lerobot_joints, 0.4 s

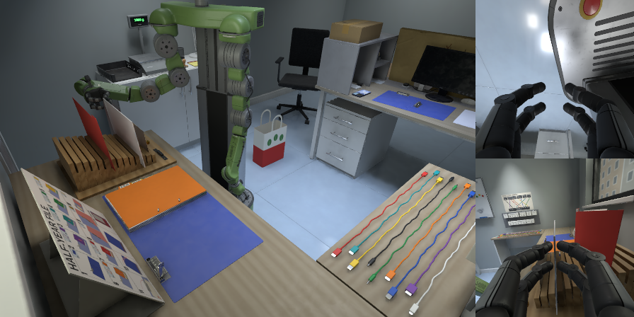R joints 43 -17 71 52 156 -147 81, 465 -245 1070, 34 94 0, 94 -34 -8, 6, tips 18 -10 147, 18 11 147, -18 11 146, -18 -11 147. L joints 2 -22 6 46 156 58 -115, 42 225 405, -33 11 -94, -26 -97 -2, 29, tips 18 23 146, 18 -22 147, -18 -22 147, -18 22 147. Torso joints 663. Base. Camera 1228 860 1576, -73 -41 -55, -49 87 1
{"right_j1.pos": 43.4, "right_j2.pos": -17.2, "right_j3.pos": 71.3, "right_j4.pos": 52.2, "right_j5.pos": 156.3, "right_j6.pos": -147.1, "right_j7.pos": 81.5, "right_grip.pos": 4, "right_thumb_x.pos": 18.2, "right_thumb_y.pos": -10.5, "right_thumb_z.pos": 146.6, "right_index_x.pos": 18.4, "right_index_y.pos": 11.1, "right_index_z.pos": 146.8, "right_middle_x.pos": -18.4, "right_middle_y.pos": 10.7, "right_middle_z.pos": 146.3, "right_ring_x.pos": -18.4, "right_ring_y.pos": -10.6, "right_ring_z.pos": 146.6, "left_j1.pos": 1.8, "left_j2.pos": -22.3, "left_j3.pos": 6.2, "left_j4.pos": 46.1, "left_j5.pos": 155.7, "left_j6.pos": 58.1, "left_j7.pos": -115.1, "left_grip.pos": 23, "left_thumb_x.pos": 18.4, "left_thumb_y.pos": 22.8, "left_thumb_z.pos": 146.4, "left_index_x.pos": 18.4, "left_index_y.pos": -22.4, "left_index_z.pos": 146.7, "left_middle_x.pos": -18.4, "left_middle_y.pos": -22.4, "left_middle_z.pos": 146.7, "left_ring_x.pos": -18.4, "left_ring_y.pos": 22.4, "left_ring_z.pos": 146.7, "t1.pos": 663.3, "forward.pos": 0.0, "left.pos": 0.0, "turn_left.pos": 0.0}

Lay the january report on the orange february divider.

{"right_j1.pos": 41.4, "right_j2.pos": -18.5, "right_j3.pos": 71.3, "right_j4.pos": 54.0, "right_j5.pos": 152.5, "right_j6.pos": -142.8, "right_j7.pos": 78.0, "right_grip.pos": 4, "right_thumb_x.pos": 18.1, "right_thumb_y.pos": -10.4, "right_thumb_z.pos": 146.6, "right_index_x.pos": 18.4, "right_index_y.pos": 11.2, "right_index_z.pos": 146.4, "right_middle_x.pos": -18.4, "right_middle_y.pos": 11.2, "right_middle_z.pos": 146.3, "right_ring_x.pos": -18.4, "right_ring_y.pos": -10.3, "right_ring_z.pos": 146.3, "left_j1.pos": 1.7, "left_j2.pos": -22.3, "left_j3.pos": 6.2, "left_j4.pos": 46.1, "left_j5.pos": 155.7, "left_j6.pos": 58.2, "left_j7.pos": -115.1, "left_grip.pos": 23, "left_thumb_x.pos": 18.4, "left_thumb_y.pos": 22.5, "left_thumb_z.pos": 147.0, "left_index_x.pos": 18.4, "left_index_y.pos": -23.3, "left_index_z.pos": 147.1, "left_middle_x.pos": -18.4, "left_middle_y.pos": -23.3, "left_middle_z.pos": 147.1, "left_ring_x.pos": -18.4, "left_ring_y.pos": 23.3, "left_ring_z.pos": 147.1, "t1.pos": 663.3, "forward.pos": 0.0, "left.pos": 0.0, "turn_left.pos": 0.0}
